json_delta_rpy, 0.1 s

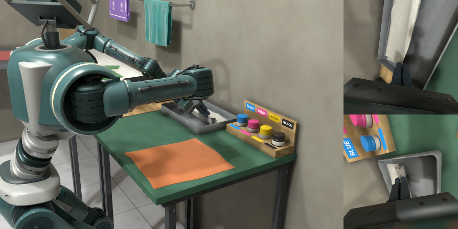R 597 23 858, 65 -1 -76, -76 3 -65, 2. L 592 219 854, 64 -2 -77, -77 0 -64, 2. Base. Camera -236 -1079 1387, 49 79 -36, 85 -52 0

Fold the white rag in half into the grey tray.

{"right": {"position": {"x": -7.1, "y": -0.1, "z": -7.7}, "rotation": {"roll": -0.1, "pitch": -0.3, "yaw": 0.1}, "grip": 0.04}, "left": {"position": {"x": -7.5, "y": 0.3, "z": -6.8}, "rotation": {"roll": 0.0, "pitch": -0.5, "yaw": 0.0}, "grip": 0.00}}
